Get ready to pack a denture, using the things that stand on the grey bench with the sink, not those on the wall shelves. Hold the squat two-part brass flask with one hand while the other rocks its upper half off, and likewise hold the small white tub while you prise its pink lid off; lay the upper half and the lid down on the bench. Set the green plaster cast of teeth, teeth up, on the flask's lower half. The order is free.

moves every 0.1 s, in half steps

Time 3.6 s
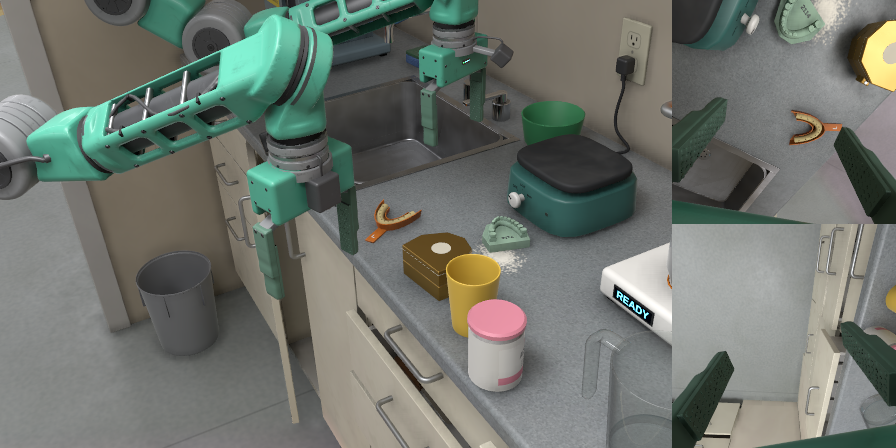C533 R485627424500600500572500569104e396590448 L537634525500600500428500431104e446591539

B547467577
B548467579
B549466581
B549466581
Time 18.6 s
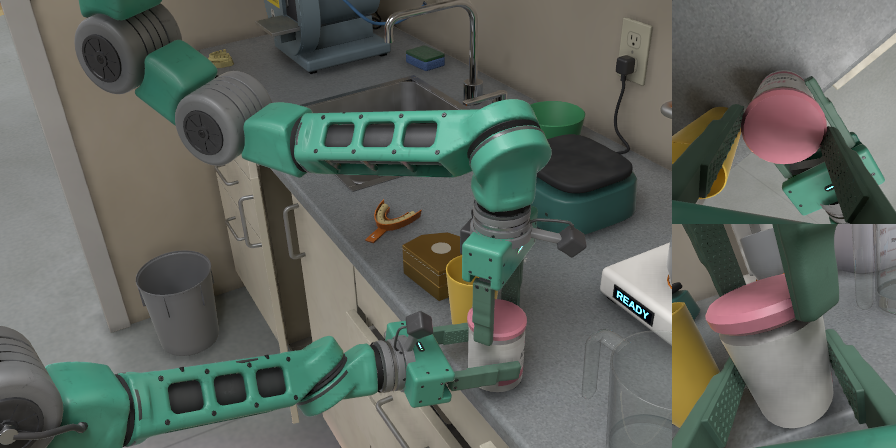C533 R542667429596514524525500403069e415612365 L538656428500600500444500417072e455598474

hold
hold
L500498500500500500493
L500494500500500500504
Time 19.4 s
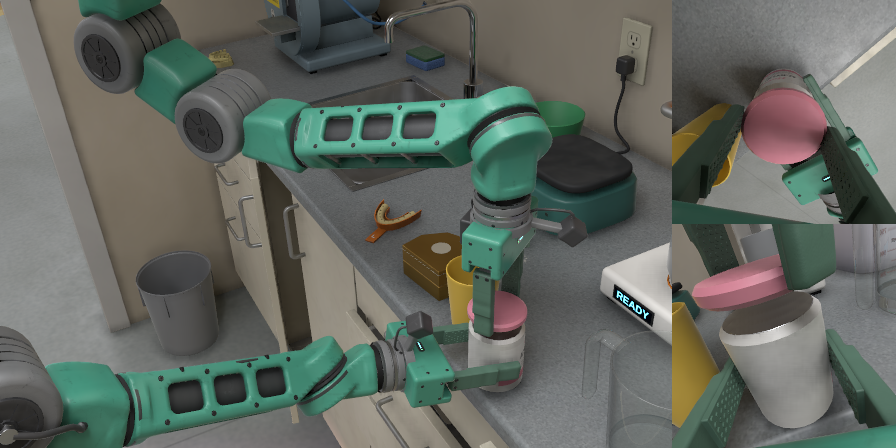C533 R542667429596514524525500403069e415612365 L538652428500600500444500417072e455597473

L500486500
L500492500
hold
hold
hold
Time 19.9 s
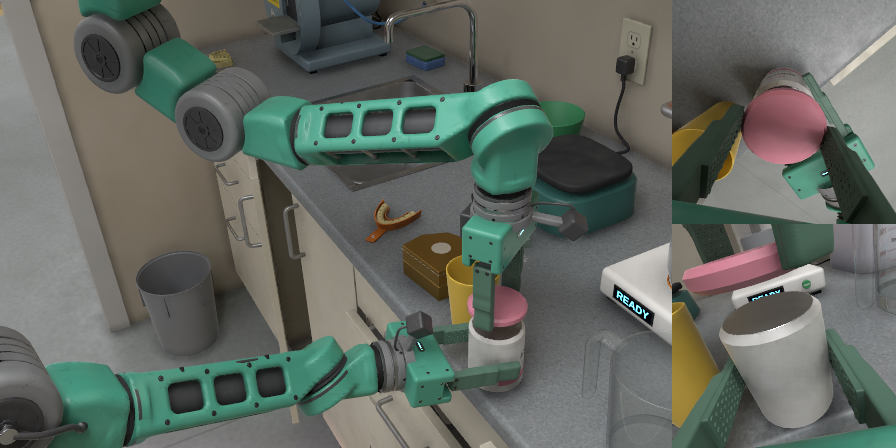C533 R542667429596514524525500403069e415612365 L538650428500600500444500417072e456597473

L504492512500502500500
R500500500500500500517 L510484524500504500500
L521478548500506500500
R500500500498500501500 L528478569500508500500
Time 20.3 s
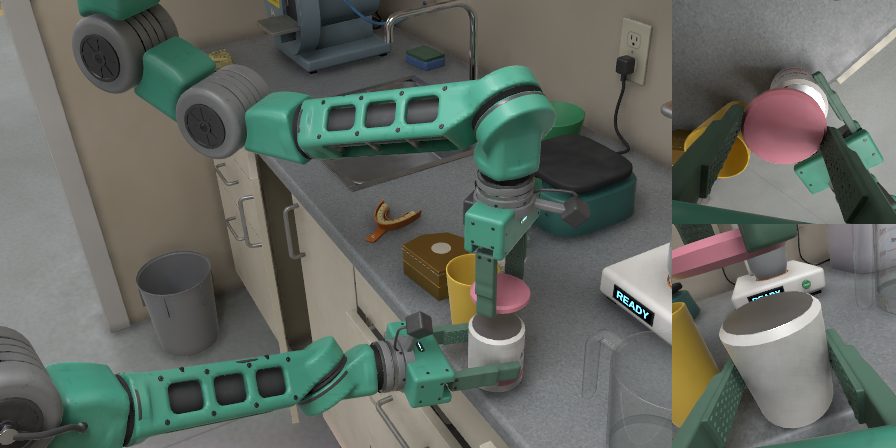C533 R542667429596513524525501403069e415612365 L540647433500600500442500419072e456596475

L534482586500510500500
L538490593500512500500
L540498597500512500500
R498500501 L540502597502512499500
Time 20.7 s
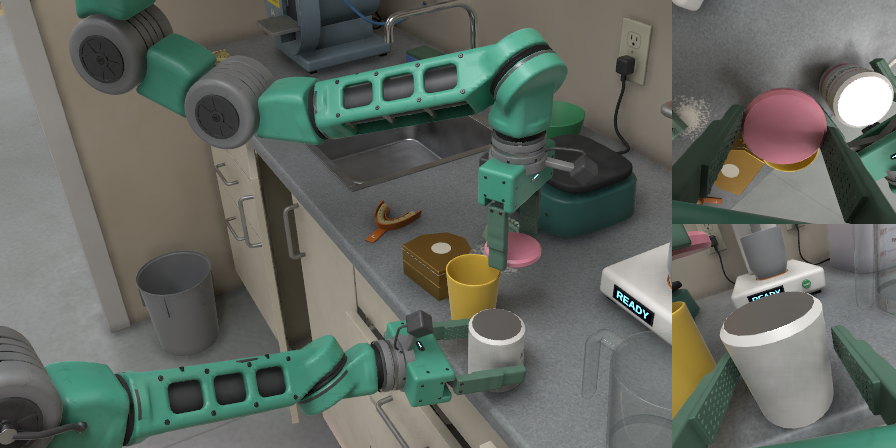C533 R542667429596514524525500403086e415612365 L548645452500600499436499424072e458595479

R490498498 L539514595502512499500
R477496494 L539524590502512499500e519494519
R453494489 L533544580500512500500e517498518
R432490486500498500500 L527562567500512500500e516508517
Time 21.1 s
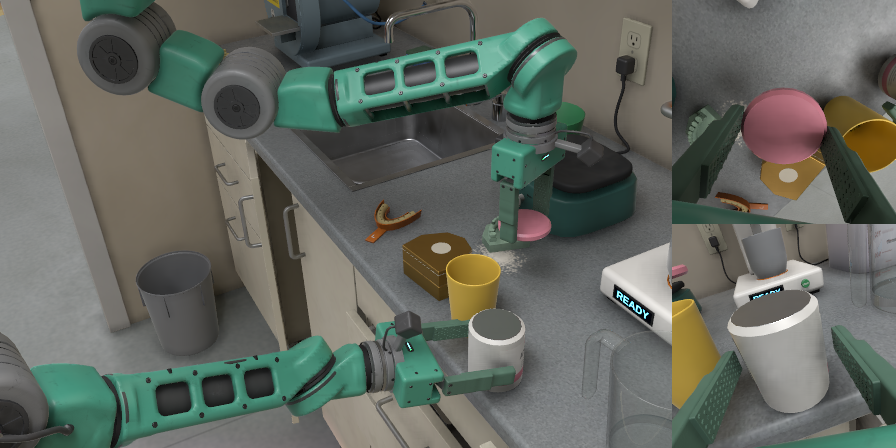C533 R537666428596514524525500403086e411610362 L556650471499600500429499430072e462594483

R412492492500496500500 L519582549502510499500
R406490507501492497500 L511594530501508497500
R414494534501488497500 L506592515
R430498560501484497518 L502582508499502498500
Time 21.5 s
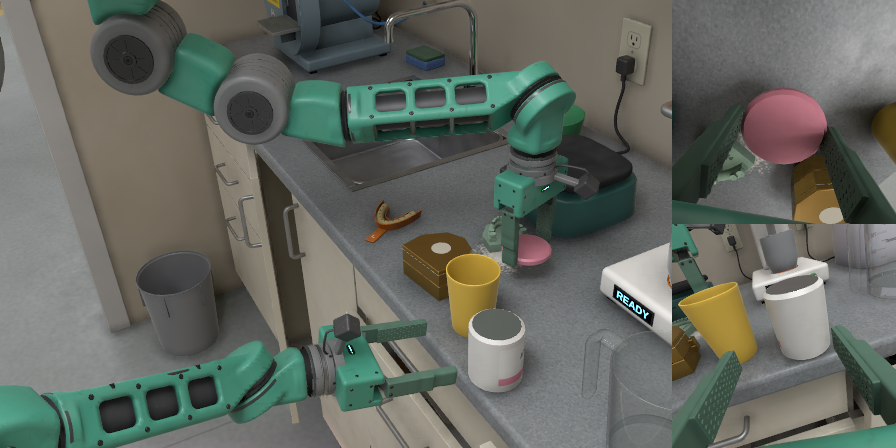C533 R518665430595514529530500404086e404606351 L558668479499600500425499434072e465597485

R453500586501484497500 L503560501
R470506602501482497500 L502542499
R483508613501482497500 L502522499
R487512609502482499500 L500510500
